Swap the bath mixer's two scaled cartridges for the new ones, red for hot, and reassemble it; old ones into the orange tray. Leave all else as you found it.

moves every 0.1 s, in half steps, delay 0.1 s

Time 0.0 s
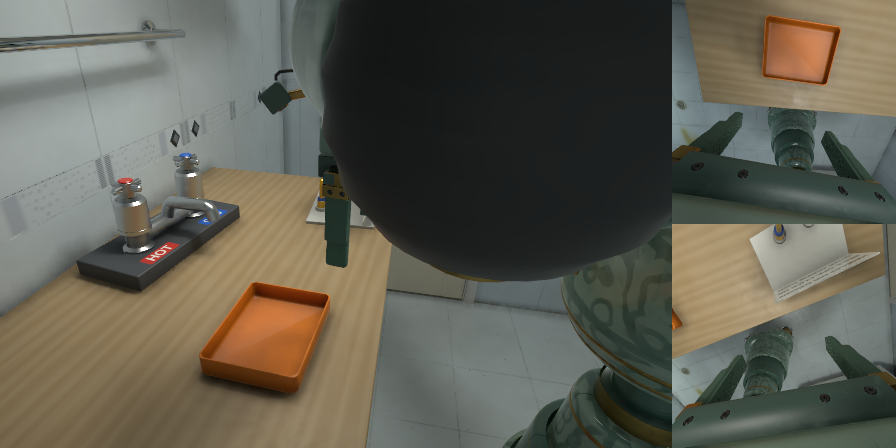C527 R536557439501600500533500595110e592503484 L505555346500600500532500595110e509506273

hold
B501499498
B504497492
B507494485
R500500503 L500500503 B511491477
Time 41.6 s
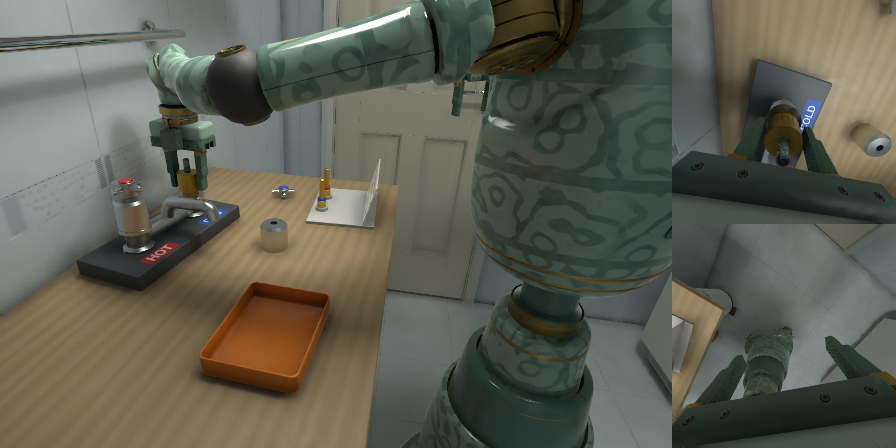C527 R588557520501600500581500558110e659503524 L426581440501600501593500464050e469523381

L501498499500606500500
L501500499500604500500
L500500500500606500500
L500498500501606501500
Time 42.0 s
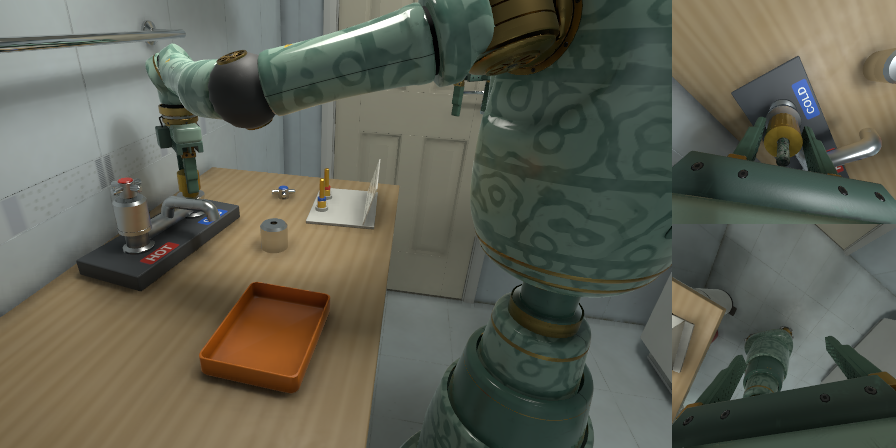C527 R588557520501600500581500558110e659503524 L426581440501600501533500406050e470525382

L500498500500604500500
L501500499500586500460
L500500500500552500460
L500498500500510500460
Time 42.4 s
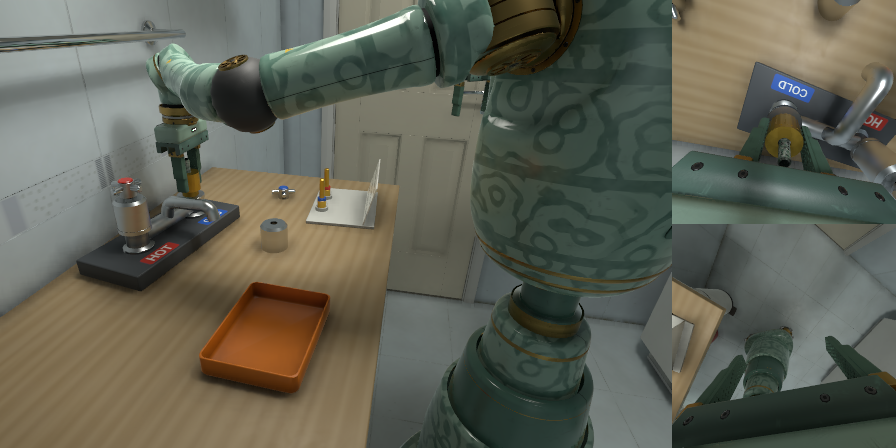C527 R588557520501600500581500558110e659503524 L427581440501600501477501403040e470526382

L500498500501474501500
L500498500500438500500
L500498500500408500500
L500498500500394500500
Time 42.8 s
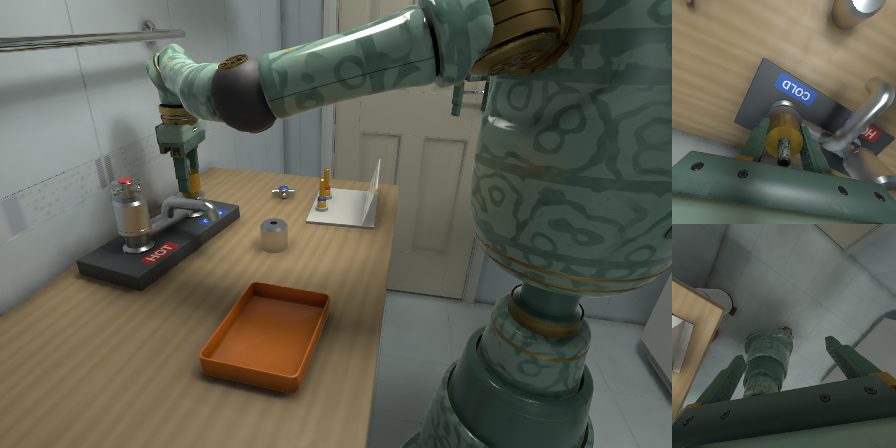C527 R588557520501600500581500558110e659503524 L427581440501600501513501401040e470525382

L500498500500388500500
L501498499500388500500e496486496
L501498499499388501500
L501498499499388501500
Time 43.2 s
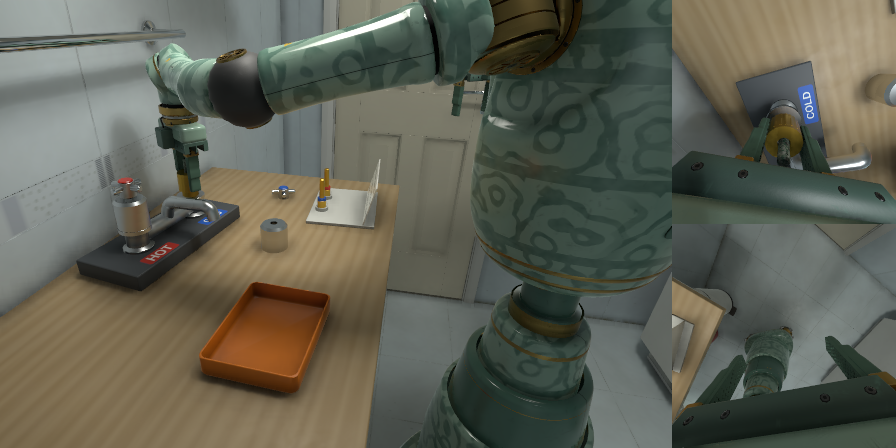C527 R588557520501600500581500558110e659503524 L426581441501600501575500433040e470524381

L501498499500388500500
L501498499500388500500
L501498499500388500500
L501498499500388500500
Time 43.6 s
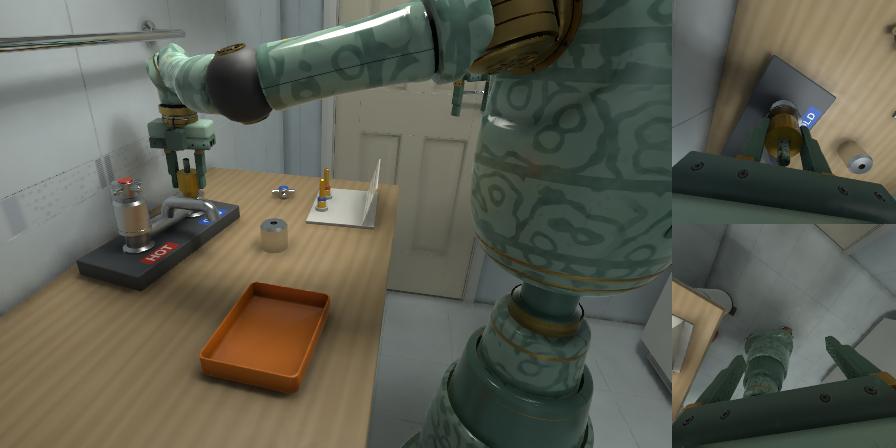C527 R588557520501600499581500558110e659503524 L426581441500600501600499509040e469522381

L501496499500386500500
L501496499500388500500
L501496499500388500500
L503496500499388499500
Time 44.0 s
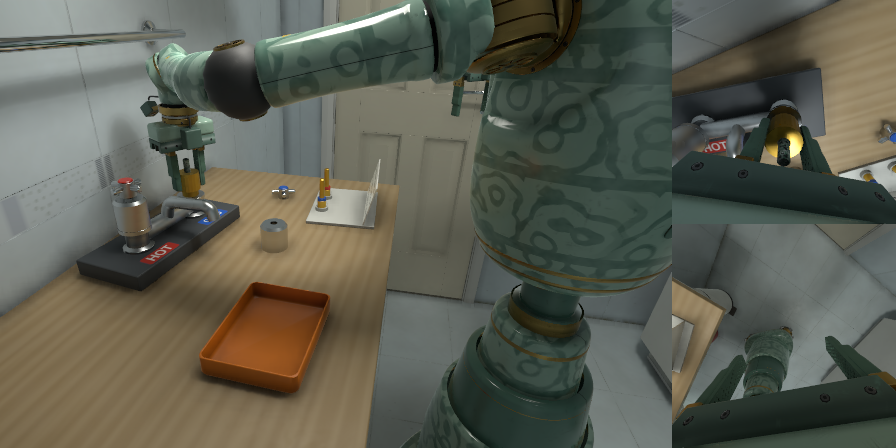C527 R588557520501600499581500558110e659503524 L426581441500600501561499579040e469521381

L503494500499388499500
L503494500500388500500
L503494500500388500500
L501496499500388500500e497486497
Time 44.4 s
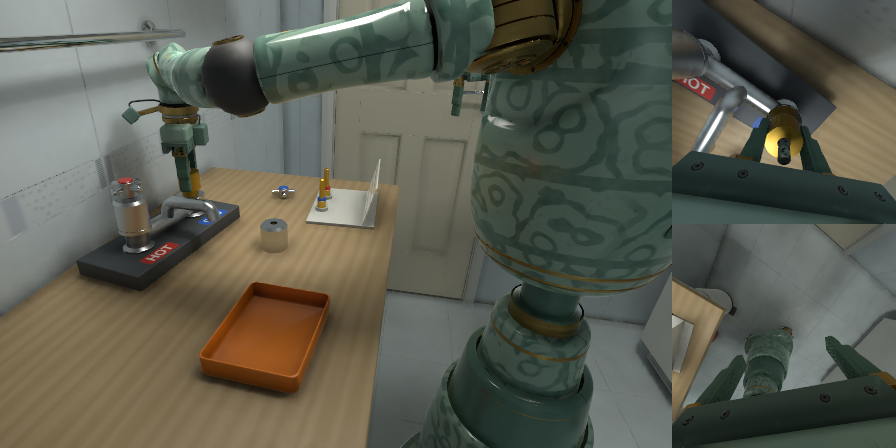C527 R588557520501600500581500558110e659503524 L426580441500600501474499597040e469520381

L501498499500388500500
L501498499500412500500
L501498499500456500500
L501498499500488500500
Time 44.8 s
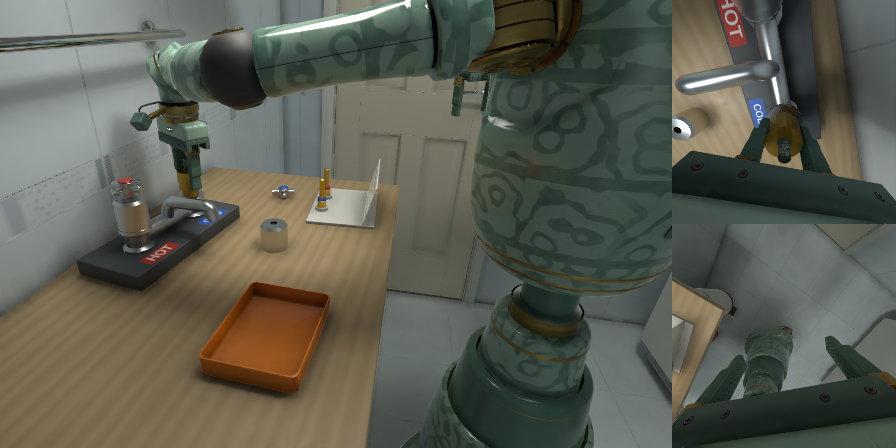C527 R588557520501600500581500558110e659503524 L426580441500600501425499566040e468518381

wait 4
L501498499
hold
hold
L501488499
L501478499
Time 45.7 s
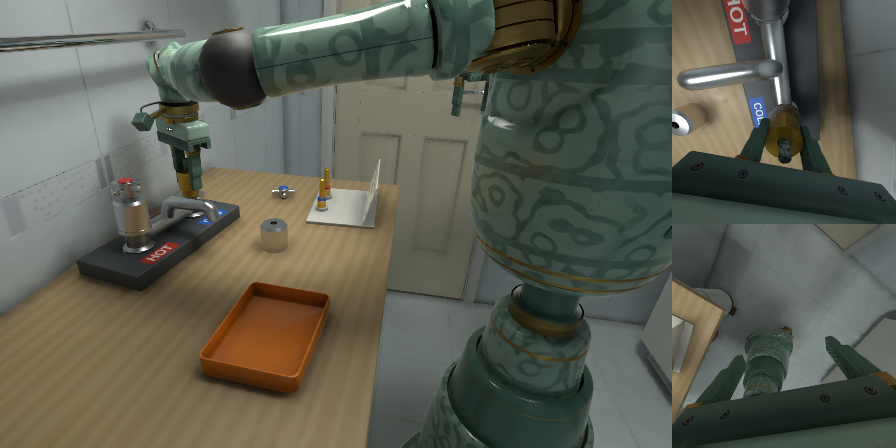C527 R588557520501600499581500558110e659503524 L426580440500600501424499565040e468517380

L501462499
L503448500
L501436501
L504430504500502500500
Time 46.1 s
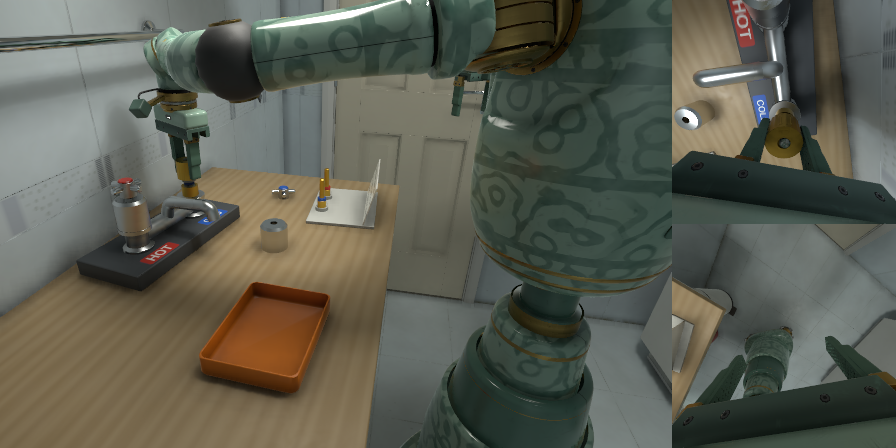C527 R588557520501600500581500558110e659503524 L427571440500600501424499565040e467513379

L525446517500512500500
L549470535499524499500
L565504547499532499500
L570530551500536500500
